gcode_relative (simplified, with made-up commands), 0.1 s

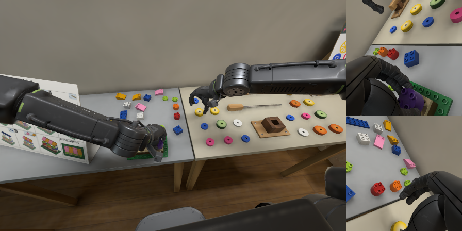R 482 -179 125, 0 0 -100, 87 49 0, 53, tips 12 6 105, 20 72 106, 5 73 106, -8 34 55, -18 33 50. L 384 -5 61, 1 0 -100, -81 59 -1, 24, tips 13 -19 104, 21 -56 105, 6 -57 105, -8 -34 48, -18 -34 43. Base. Head -10 50. Camera 129 -14 523, 63 -11 -77, -17 -98 0

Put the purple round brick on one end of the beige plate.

T1 G91 G1 X0.0 Y0.0 Z0.0 A0.0 B0.0 C0.0 S53.8
T2 G91 G1 X0.1 Y1.0 Z-2.0 A0.0 B0.0 C0.0 S10.1
